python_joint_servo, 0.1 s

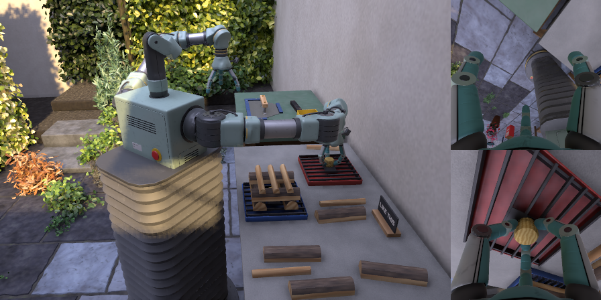R joints 87 51 -94 72 -120 99 -49, 566 -416 900, 0 0 -100, -78 -63 0, 33, tips 0 -24 146, 21 12 146, -22 13 146. L joints 119 25 -102 84 -103 116 -58, 522 131 1152, 0 0 -100, 26 -97 0, 142, tips 0 82 147, 71 -41 147, -71 -41 147. Torso joints 367. Base. Camera -686 -880 1624, 68 57 -46, 63 -78 -4
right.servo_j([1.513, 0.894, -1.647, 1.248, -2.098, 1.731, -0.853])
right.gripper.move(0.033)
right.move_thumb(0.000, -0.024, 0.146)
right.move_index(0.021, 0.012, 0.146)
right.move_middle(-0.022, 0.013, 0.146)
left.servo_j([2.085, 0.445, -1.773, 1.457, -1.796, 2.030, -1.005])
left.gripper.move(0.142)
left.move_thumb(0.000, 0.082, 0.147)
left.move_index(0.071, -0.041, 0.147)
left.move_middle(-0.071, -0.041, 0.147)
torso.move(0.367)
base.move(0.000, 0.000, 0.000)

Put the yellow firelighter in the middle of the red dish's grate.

right.servo_j([1.509, 0.893, -1.647, 1.244, -2.098, 1.727, -0.854])
right.gripper.move(0.035)
right.move_thumb(0.000, -0.025, 0.146)
right.move_index(0.023, 0.013, 0.146)
right.move_middle(-0.024, 0.013, 0.146)
left.servo_j([2.085, 0.444, -1.773, 1.456, -1.796, 2.030, -1.005])
